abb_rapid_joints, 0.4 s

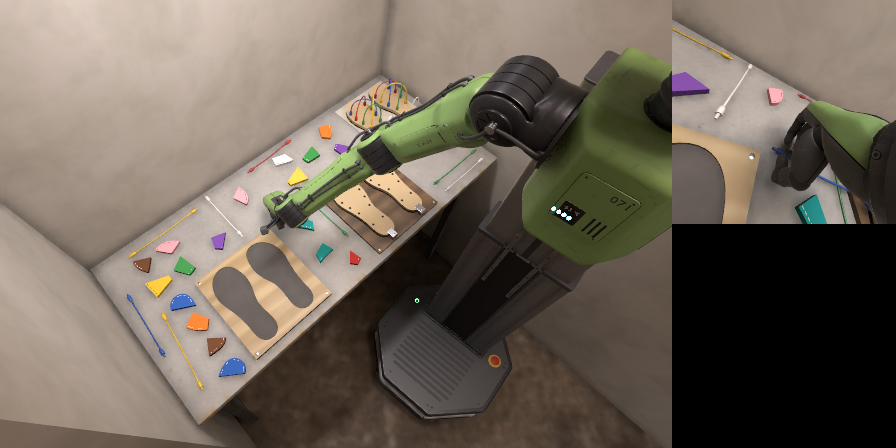R joints -6 37 48 -55 110, 223 -616 15, 0 -4 -100, -34 -94 4, 10, tips 18 29 107, 18 64 108, 6 43 74, -10 40 67. Torso joints 921. Base. Camera 586 -69 1105, -38 -32 -87, -66 75 1
MoveAbsJ [-6.3,37.3,48.4,-54.9,109.9], vmax, fine, tool0;
g_MoveTo 9.9;
Set_thumb [17.9,29.0,106.7];
Set_index [17.7,64.4,108.3];
Set_middle [6.0,43.3,73.9];
Set_ring [-9.9,40.3,66.5];
Set_torso [921.3];
Set_base [0.0,0.0,0.0];

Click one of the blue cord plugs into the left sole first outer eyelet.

MoveAbsJ [-2.4,36.2,39.9,-49.0,107.9], vmax, fine, tool0;
g_MoveTo 10.1;
Set_thumb [18.0,29.1,106.6];
Set_index [17.7,64.1,108.2];
Set_middle [5.9,43.5,74.1];
Set_ring [-9.9,39.6,65.7];
